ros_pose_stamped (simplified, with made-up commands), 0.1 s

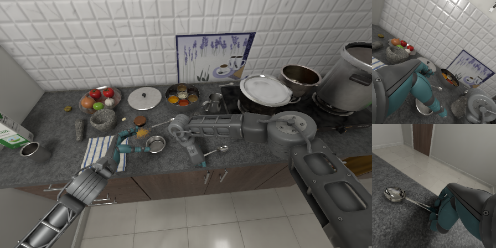R 500 -189 -2, 16 -31 -94, -99 -3 -16, 11, tips 18 29 107, 18 65 107, 6 44 74, -10 40 65. L 577 45 169, 25 -89 -38, -96 -28 0, 96, tips 15 9 124, 21 -102 125, 4 -103 125, -12 -104 122. Base. Camera 232 -24 657, 58 -19 -79, -32 -95 0
right_pose: {position: {x: 0.4998, y: -0.1890, z: -0.0017}, orientation: {x: 0.697, y: -0.695, z: 0.169, w: 0.052}}
right_gripper: {position: 0.0106}
right_thumb: {thumb_x: 0.0179, thumb_y: 0.0289, thumb_z: 0.1066}
right_index: {index_x: 0.0175, index_y: 0.0652, index_z: 0.1069}
right_middle: {middle_x: 0.0064, middle_y: 0.0438, middle_z: 0.0738}
right_ring: {ring_x: -0.0097, ring_y: 0.0401, ring_z: 0.0655}
left_pose: {position: {x: 0.5770, y: 0.0453, z: 0.1690}, orientation: {x: 0.664, y: -0.499, z: 0.444, w: 0.336}}
left_gripper: {position: 0.0960}
left_thumb: {thumb_x: 0.0151, thumb_y: 0.0094, thumb_z: 0.1239}
left_index: {index_x: 0.0211, index_y: -0.1019, index_z: 0.1255}
left_middle: {middle_x: 0.0040, middle_y: -0.1032, middle_z: 0.1255}
left_ring: {ring_x: -0.0125, ring_y: -0.1038, ring_z: 0.1216}
base: {forward: 0.0000, left: 0.0000, turn_left: 0.000}

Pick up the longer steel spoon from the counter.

right_pose: {position: {x: 0.4978, y: -0.1876, z: -0.0050}, orientation: {x: 0.697, y: -0.695, z: 0.169, w: 0.051}}
right_gripper: {position: 0.0047}
right_thumb: {thumb_x: 0.0179, thumb_y: 0.0340, thumb_z: 0.1066}
right_index: {index_x: 0.0175, index_y: 0.0622, index_z: 0.1079}
right_middle: {middle_x: 0.0064, middle_y: 0.0438, middle_z: 0.0739}
right_ring: {ring_x: -0.0097, ring_y: 0.0403, ring_z: 0.0648}
left_pose: {position: {x: 0.5759, y: 0.0462, z: 0.1689}, orientation: {x: 0.665, y: -0.499, z: 0.443, w: 0.336}}
left_gripper: {position: 0.0959}
left_thumb: {thumb_x: 0.0152, thumb_y: 0.0096, thumb_z: 0.1241}
left_index: {index_x: 0.0211, index_y: -0.1033, index_z: 0.1254}
left_middle: {middle_x: 0.0040, middle_y: -0.1030, middle_z: 0.1255}
left_ring: {ring_x: -0.0126, ring_y: -0.1039, ring_z: 0.1216}
base: {forward: 0.0000, left: -0.0001, turn_left: 0.000}
